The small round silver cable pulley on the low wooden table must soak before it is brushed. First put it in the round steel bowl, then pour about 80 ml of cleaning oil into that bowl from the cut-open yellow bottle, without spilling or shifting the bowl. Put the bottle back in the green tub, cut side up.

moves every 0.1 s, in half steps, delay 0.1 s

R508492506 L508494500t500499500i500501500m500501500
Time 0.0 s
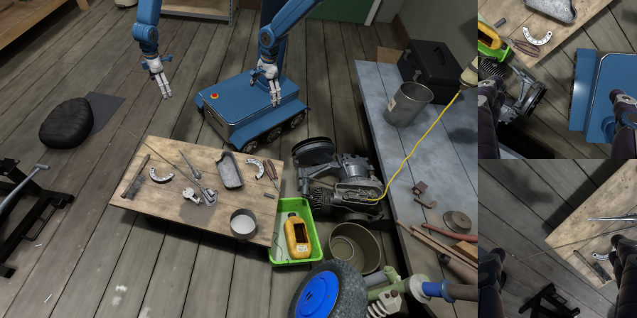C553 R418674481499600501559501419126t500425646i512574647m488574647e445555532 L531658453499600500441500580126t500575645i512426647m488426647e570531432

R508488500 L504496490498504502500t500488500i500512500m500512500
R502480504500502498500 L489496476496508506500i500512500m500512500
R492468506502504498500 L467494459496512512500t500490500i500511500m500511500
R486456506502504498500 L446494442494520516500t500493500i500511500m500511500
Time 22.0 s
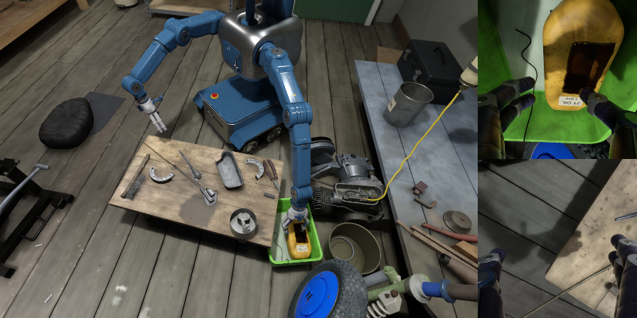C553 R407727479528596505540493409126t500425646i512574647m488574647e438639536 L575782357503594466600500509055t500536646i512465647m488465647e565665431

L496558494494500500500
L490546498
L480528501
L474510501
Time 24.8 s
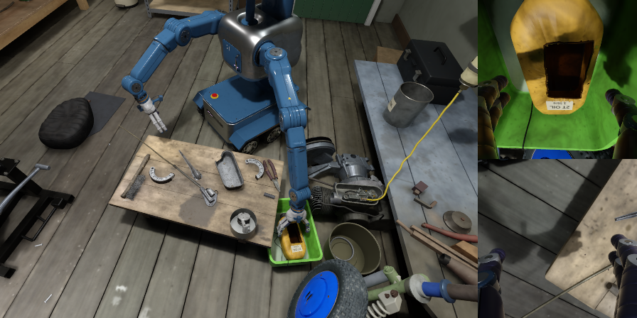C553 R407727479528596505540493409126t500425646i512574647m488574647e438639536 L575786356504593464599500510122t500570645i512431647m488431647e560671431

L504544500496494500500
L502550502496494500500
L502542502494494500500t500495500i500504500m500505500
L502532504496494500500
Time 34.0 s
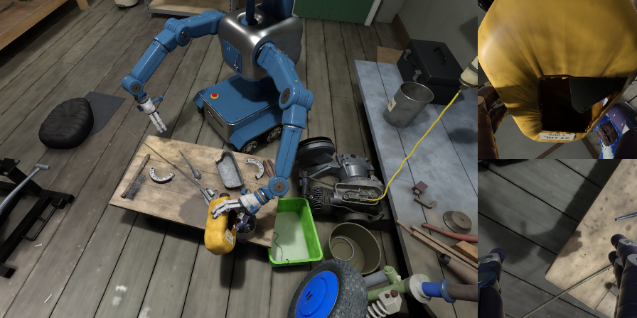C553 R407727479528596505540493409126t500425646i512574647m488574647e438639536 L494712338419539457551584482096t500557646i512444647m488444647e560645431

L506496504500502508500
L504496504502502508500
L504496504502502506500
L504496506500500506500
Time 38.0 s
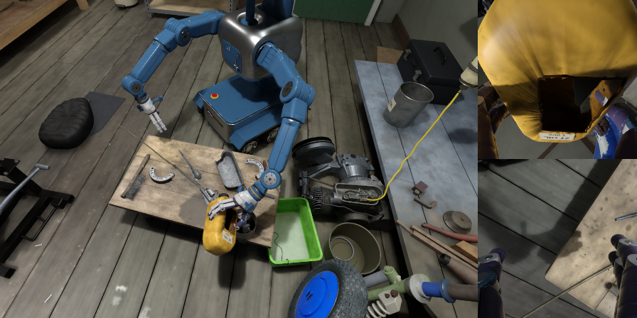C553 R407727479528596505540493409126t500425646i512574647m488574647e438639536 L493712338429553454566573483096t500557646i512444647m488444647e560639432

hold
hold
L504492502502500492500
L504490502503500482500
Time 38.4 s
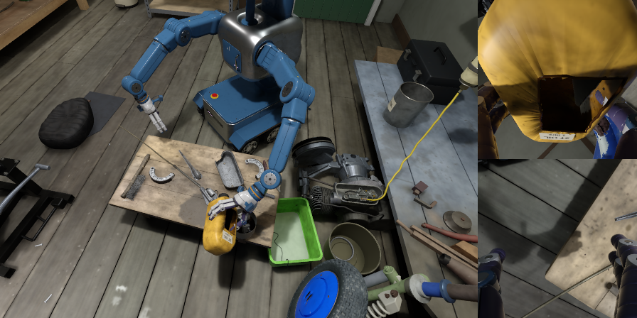C553 R407727479528596505540493409126t500425646i512574647m488574647e438639536 L493712338430555454567572484096t500557646i512444647m488444647e560639432

L502488502503498474500
L502490502503498468500
L504488502503500464500
L510488504503500462500
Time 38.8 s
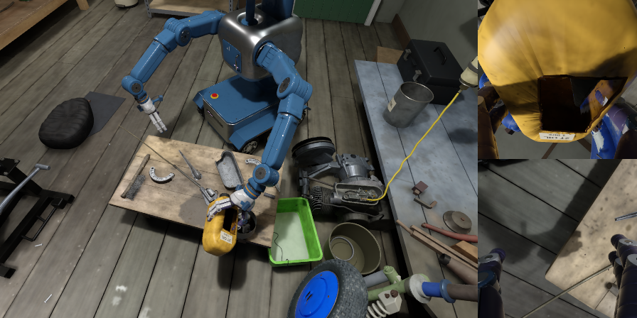C553 R407727479528596505540493409126t500425646i512574647m488574647e438639536 L493712338441567455579560485096t500557646i512444647m488444647e557636432

L524490511503498464500
L540492515505496466500
L563494518507494470500
L585498521511490474500
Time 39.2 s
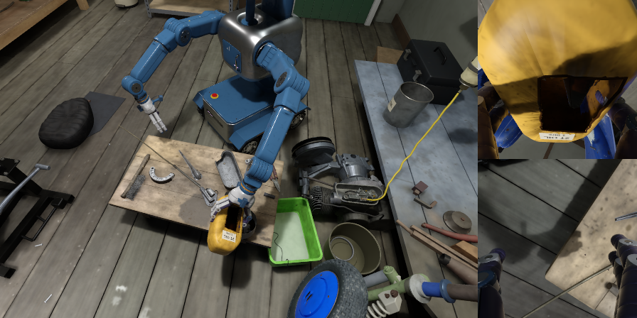C553 R407727479529596505540493409126t500425646i512574647m488574647e438639536 L500711339461582457592537488096t500557646i512444647m488444647e555631434

L599504525513488480500
L605506527513490482500
L605508529510492484500
L605508529510492484500
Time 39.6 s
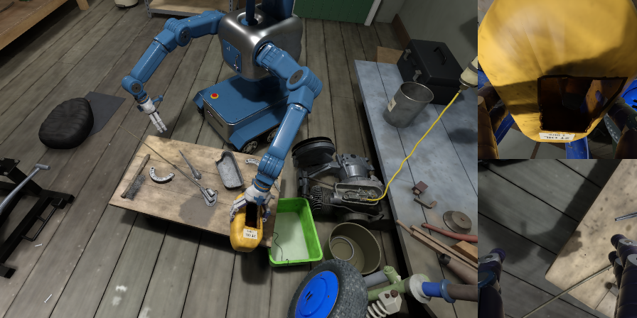C553 R407727479529596505540493409126t500425646i512574647m488574647e438639536 L520713343475589461597526496096t500557646i512444647m488444647e569632436

L603510529512494484500
L599512525512494484500
L597516523512492484500
L597520521512492484500
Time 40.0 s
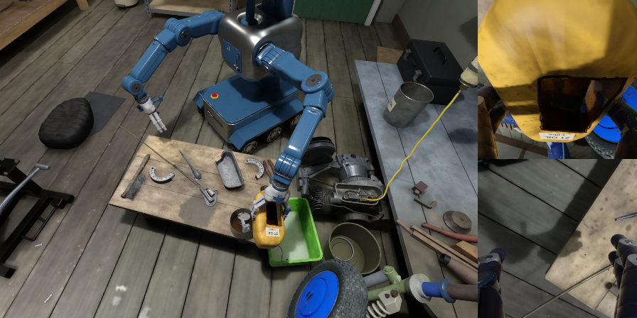C553 R407727479529596505540493409126t500425646i512574647m488574647e438639536 L538716346485593467599517502096t500557646i512444647m488444647e579638437

L593526521512492484500i500524501m500521500
L593536521513492482500
L587550523512492484500
L577560522510492488500
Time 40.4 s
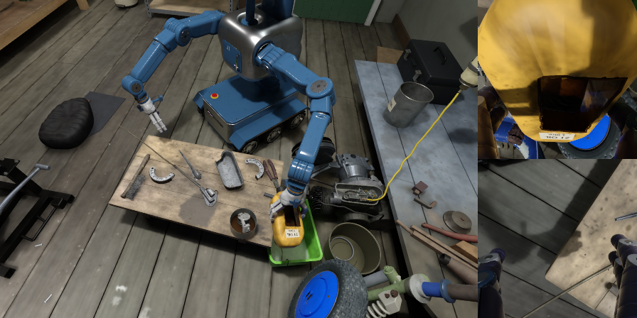C553 R407727479528596505540493409126t500425646i512574647m488574647e438639536 L556723348497597474600505508096t500557646i512444647m488444647e584644438

L565572524508494492500
L555580526504496494500
L547586527
L541588527
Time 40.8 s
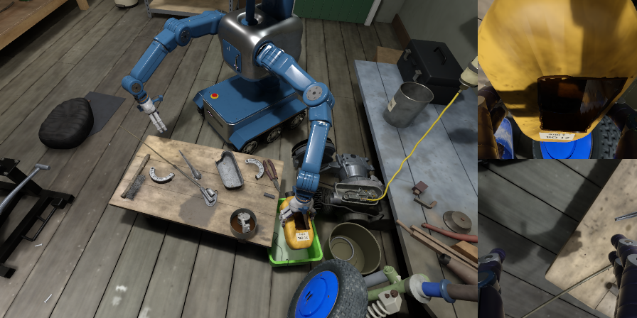C553 R407727479528596505540493409126t500425646i512574647m488574647e438639536 L570742352503598479599500513096t500557646i512444647m488444647e583650437

L531586525496500500500
L523582523494500500500
L513578518492500500500
L508572514490500500500
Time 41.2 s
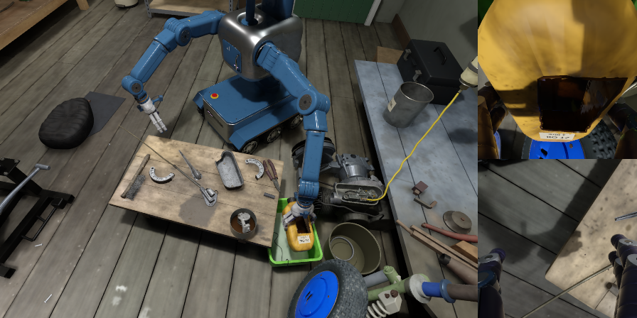C553 R407727479528596505540493409126t500425646i512574647m488574647e438639536 L574761355503597476599500512096t500557646i512444647m488444647e576655434

L504568512488500500500
L500564510488500500500
L498560506490500500500
L498558504490498498500
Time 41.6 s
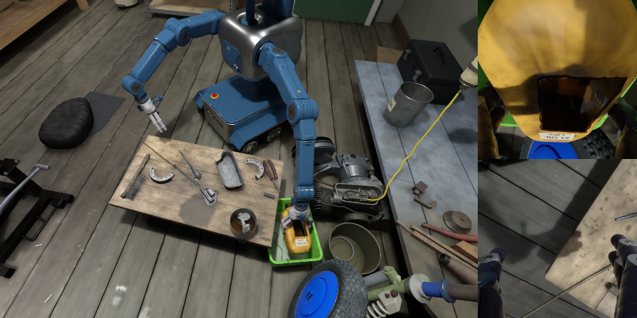C553 R407727479528596505540493409126t500425646i512574647m488574647e438639536 L575774355503595469599500512096t500557646i512444647m488444647e569660431

L498554504490498498500
L498552504492500500500
L500554504492500500500
L498554506494500500500
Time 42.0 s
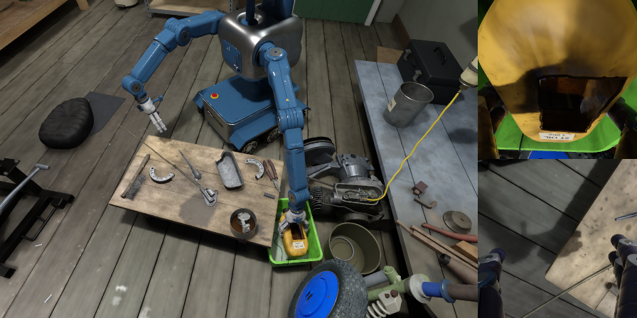C553 R407727479528596505540493409126t500425646i512574647m488574647e438639536 L575788356505593463599499512096t500557646i512444647m488444647e558675431

L500548506
L500538506496500502500
L500524506
L500514506t500480501i500518501m500515500
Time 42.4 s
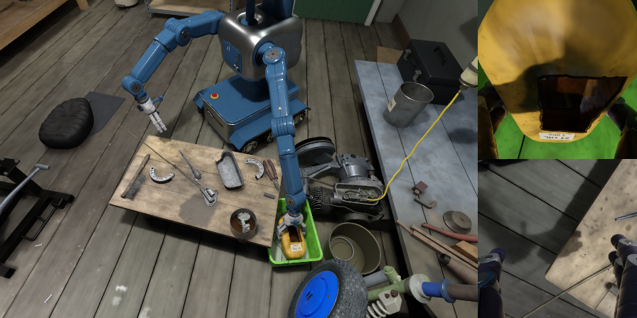C553 R407727479528596505540493409126t500425646i512574647m488574647e438639536 L574797356505592461599500513096t500557646i512444647m488444647e555687435

L500504506500500500500t500493501i500506501m500505501
Lt500501500i500499500m500499500
Lt500503500i500497500m500497500
Lt500505500i500496500m500496500
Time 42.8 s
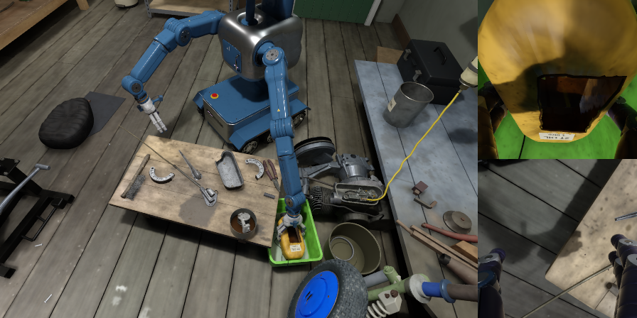C553 R407727479528596505540493409126t500425646i512574647m488574647e438639536 L574798356505592461599500513101t500560645i512441647m488442647e555689436

Lt500512500i500487500m500490500
L502496506t500510500i500491500m500490500
Lt500505500
Lm500498500
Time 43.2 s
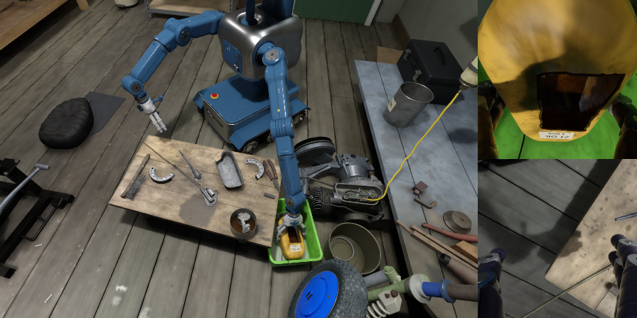C553 R407727479528596505540493409126t500425646i512574647m488574647e438639536 L574798356505592461599500513122t500571646i512431647m488431647e555689436

hold
hold
hold
L502476504502498500500
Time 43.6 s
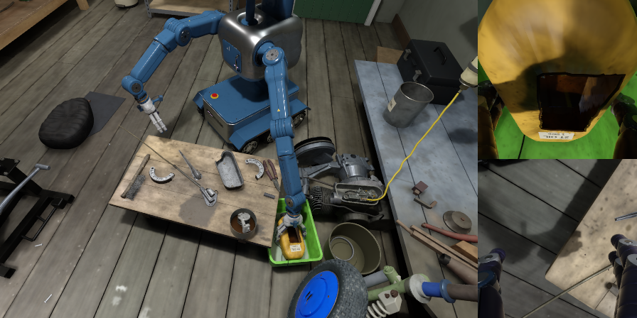C553 R407727479528596505540493409126t500425646i512574647m488574647e438639536 L574798356505592461599500513122t500570646i512431647m488431647e555689436

L502456502506498502500
L504430496510500506500
L506418496514502508500
L506406498518502509500
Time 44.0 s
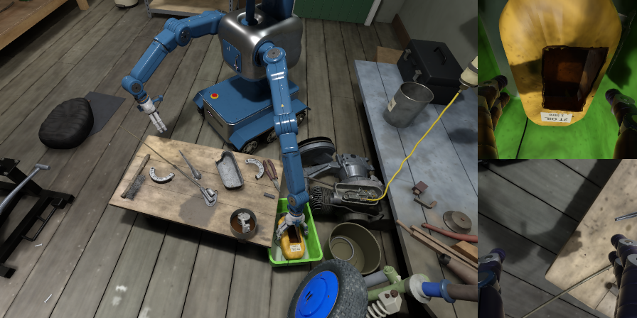C553 R407727479528596505540493409126t500425646i512574647m488574647e438639536 L575789355503594466599502513122t500570646i512431647m488431647e557680433

L504400504520502511500
L502398508522504509500
L500398510522504505500
L500402512522502501500
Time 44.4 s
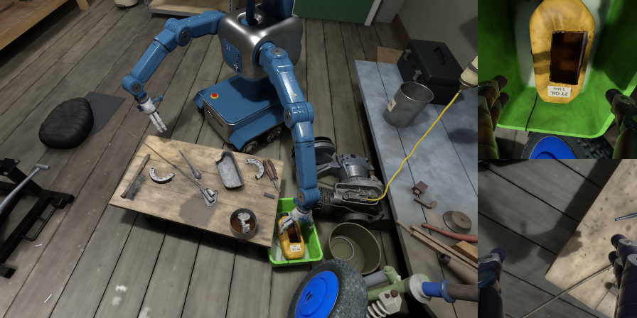C553 R407727479529596505540493409126t500425646i512574647m488574647e438639536 L575768356496598481599506511122t500570646i512431647m488431647e569661431

L500402512520500499500
L502412514516498494500
L504424514514498492500
L504452514
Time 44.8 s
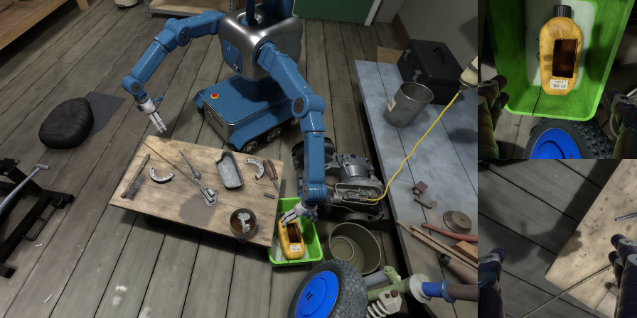C553 R407727479529596505540493409126t500425646i512574647m488574647e438639536 L575751357498600493599503513122t500570646i512431647m488431647e575653433

L502480510504500498500
hold
hold
hold
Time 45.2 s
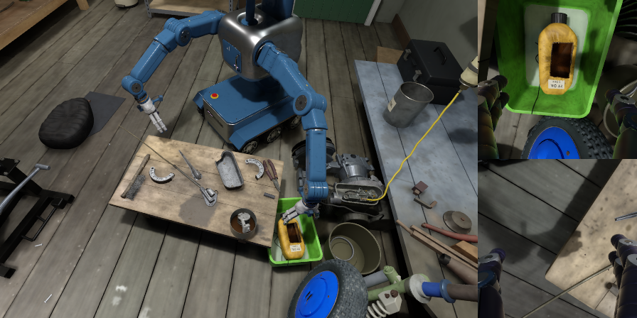C553 R407727479528596505540493409126t500425646i512574647m488574647e438639536 L575749358499600495599502513122t500570646i512431647m488431647e575653433

hold
hold
hold
hold
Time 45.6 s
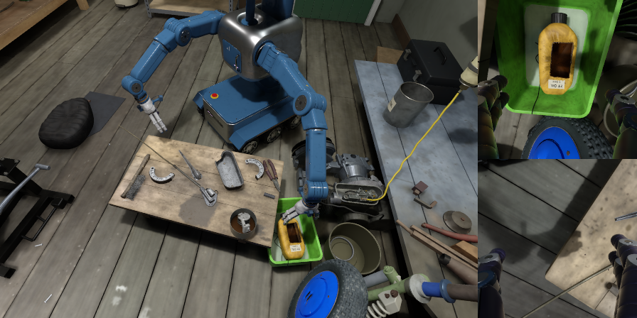C553 R407727479528596505540493409126t500425646i512574647m488574647e438639536 L575749358499600495599501513122t500570646i512431647m488431647e575653433

hold
hold
hold
hold
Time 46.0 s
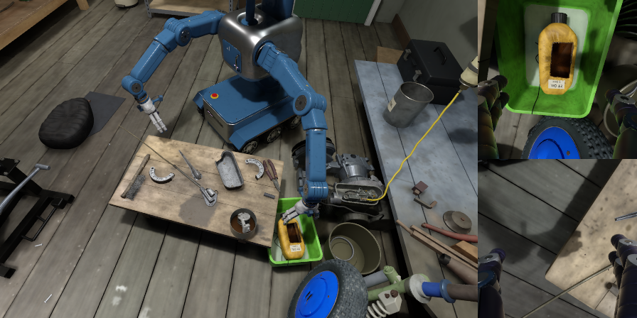C553 R407727479528596505540493409126t500425646i512574647m488574647e438639536 L575749358499600495599501513122t500570646i512431647m488431647e575653433

hold
hold
hold
hold
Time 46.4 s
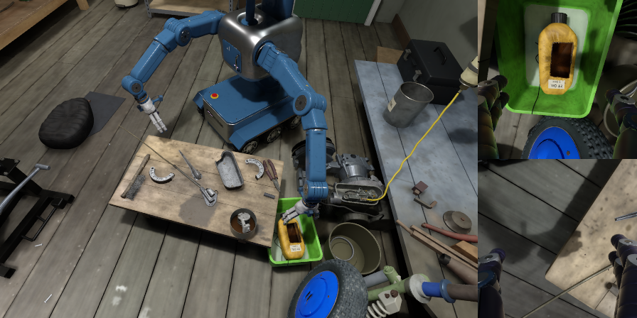C553 R407727479528596505540493409126t500425646i512574647m488574647e438639536 L575749358499600495599501513122t500570646i512431647m488431647e575653433

done
